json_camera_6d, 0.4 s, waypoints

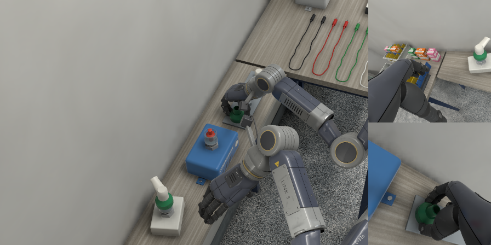R 169 -27 1955, 11 65 75, -81 -39 45, 42, tips 15 18 124, 24 74 126, 6 75 125, -10 40 63, -21 39 57. L 100 189 1448, 6 60 79, 93 -31 17, 96, tips 15 12 123, 21 -106 124, 4 -106 125, -13 -107 122, -28 -104 102. Base. Camera 1497, -11 -65 -75
{"right": {"position": [0.169, -0.027, 1.955], "rotation": [-0.583, 0.656, -0.480, -0.805, -0.388, 0.449], "gripper": 0.042, "thumb": [0.015, 0.018, 0.124], "index": [0.024, 0.074, 0.126], "middle": [0.006, 0.075, 0.125], "ring": [-0.010, 0.040, 0.063], "little": [-0.021, 0.039, 0.057]}, "left": {"position": [0.100, 0.189, 1.448], "rotation": [-0.350, -0.733, 0.583, 0.935, -0.312, 0.169], "gripper": 0.096, "thumb": [0.015, 0.012, 0.123], "index": [0.021, -0.106, 0.124], "middle": [0.004, -0.106, 0.125], "ring": [-0.013, -0.107, 0.122], "little": [-0.028, -0.104, 0.102]}, "base": [0.000, 0.000, 0.000]}

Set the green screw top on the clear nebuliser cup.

{"right": {"position": [0.163, -0.064, 1.912], "rotation": [-0.470, 0.702, -0.535, -0.876, -0.297, 0.381], "gripper": 0.027, "thumb": [0.016, 0.034, 0.122], "index": [0.023, 0.064, 0.123], "middle": [0.006, 0.067, 0.123], "ring": [-0.010, 0.040, 0.059], "little": [-0.021, 0.039, 0.054]}, "left": {"position": [0.100, 0.189, 1.448], "rotation": [-0.350, -0.733, 0.583, 0.935, -0.311, 0.170], "gripper": 0.096, "thumb": [0.015, 0.012, 0.123], "index": [0.021, -0.106, 0.124], "middle": [0.004, -0.106, 0.125], "ring": [-0.013, -0.107, 0.122], "little": [-0.028, -0.104, 0.102]}, "base": [0.000, 0.000, 0.000]}
